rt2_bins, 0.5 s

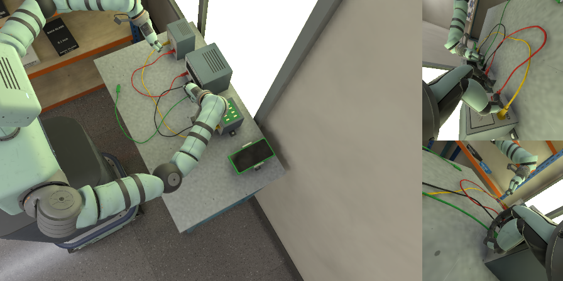R 597 23 838, 1 27 -96, -10 96 26, 0, tips 16 32 90, 17 45 91, 5 33 54. L 578 247 879, 37 -4 -93, 0 100 -4, 9, tips 14 -24 91, 14 -55 92, 5 -37 62. Base. Camera 311 -462 1971, 23 24 -94, 87 -48 9

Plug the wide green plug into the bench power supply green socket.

0 134 127 128 130 129 128 253 128 128 128 128 128 128 128 128 128 128 128 128 128 128 128 225 128 128 128 128 128 128 128 128 128 128 128 128
